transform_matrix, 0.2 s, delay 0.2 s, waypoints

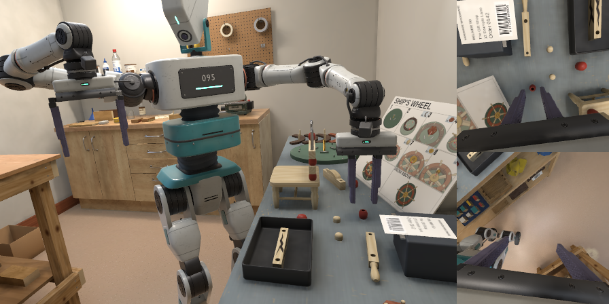R 285 -389 246, 0 0 -100, 0 -100 0, 128. L 625 174 57, 0 0 -100, -69 -72 0, 39. Base. Camera 1090 -437 392, -86 44 -25, 48 87 -9
right matrix: 1.000 0.000 0.001 0.285 0.000 -1.000 0.000 -0.389 0.001 0.000 -1.000 0.246; gripper: 0.128
left matrix: 0.722 -0.692 -0.002 0.625 -0.692 -0.722 0.000 0.174 -0.002 0.001 -1.000 0.057; gripper: 0.039
base: 0.000 0.000 0.000

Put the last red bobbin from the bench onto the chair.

left matrix: 0.721 -0.693 0.006 0.625 -0.693 -0.721 -0.002 0.174 0.006 -0.003 -1.000 0.024
